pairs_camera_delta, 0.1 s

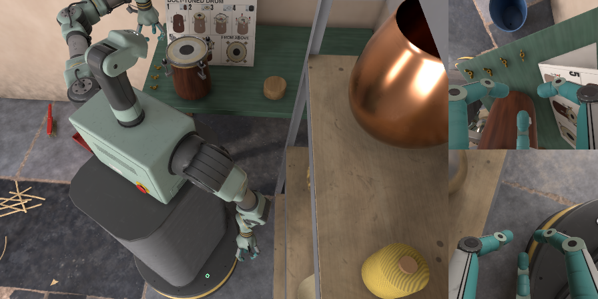R 107 497 1461, 6 83 55, -93 -15 32, 36, tips 0 -26 146, 22 13 147, -22 13 147. L -309 -493 1370, 5 53 85, -6 -84 53, 44, tips 0 30 133, 26 -15 132, -26 -15 132. Base. Camera 1839, -4 -53 -85

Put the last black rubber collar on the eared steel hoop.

R: position x=+0 y=+0 z=+0 grip=+1 thumb thumb_x=+0 thumb_y=+0 thumb_z=+1 index index_x=+1 index_y=+0 index_z=+0 middle middle_x=+0 middle_y=+0 middle_z=+0 | L: position x=-13 y=+21 z=+46 rotation rx=-1.4 ry=-17.9 rz=-27.7 grip=+1 thumb thumb_x=+0 thumb_y=+1 thumb_z=+0 index index_x=+0 index_y=+0 index_z=+0 middle middle_x=+0 middle_y=+0 middle_z=+0 | base forward=+0 left=+0 turn_left=+0.0
